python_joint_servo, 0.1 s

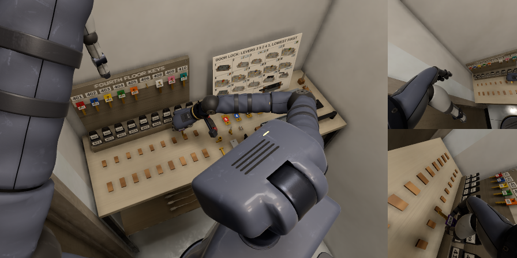R joints 37 61 -59 104 61 -38 -28, 531 -266 73, 31 -17 -93, 48 88 0, 13, tips 15 27 125, 15 65 125, 7 44 69, -10 40 61, -21 39 55. L joints 155 12 -91 59 112 -108 50, 412 48 762, 0 0 -100, -100 0 0, 96, tips 15 12 123, 21 -106 124, 4 -106 125, -13 -107 122, -28 -104 102. Torso joints 816. Base. Camera 53 176 1061, 37 -40 -84, -73 -69 1
right.servo_j([0.653, 1.071, -1.027, 1.818, 1.061, -0.660, -0.491])
right.gripper.move(0.013)
right.move_thumb(0.015, 0.027, 0.125)
right.move_index(0.015, 0.065, 0.125)
right.move_middle(0.007, 0.044, 0.069)
right.move_ring(-0.010, 0.040, 0.061)
right.move_little(-0.021, 0.039, 0.055)
left.servo_j([2.707, 0.213, -1.588, 1.027, 1.949, -1.886, 0.871])
left.gripper.move(0.096)
left.move_thumb(0.015, 0.012, 0.123)
left.move_index(0.021, -0.106, 0.124)
left.move_middle(0.004, -0.106, 0.125)
left.move_ring(-0.013, -0.107, 0.122)
left.move_little(-0.028, -0.104, 0.102)
torso.move(0.816)
base.move(0.000, 0.000, 0.000)

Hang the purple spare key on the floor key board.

right.servo_j([0.613, 1.048, -0.975, 1.926, 0.689, -0.672, -0.317])
right.gripper.move(0.000)
right.move_thumb(0.016, 0.035, 0.123)
right.move_index(0.016, 0.058, 0.123)
right.move_middle(0.007, 0.044, 0.066)
right.move_ring(-0.010, 0.041, 0.058)
right.move_little(-0.021, 0.040, 0.053)
left.servo_j([2.706, 0.212, -1.588, 1.026, 1.948, -1.886, 0.871])
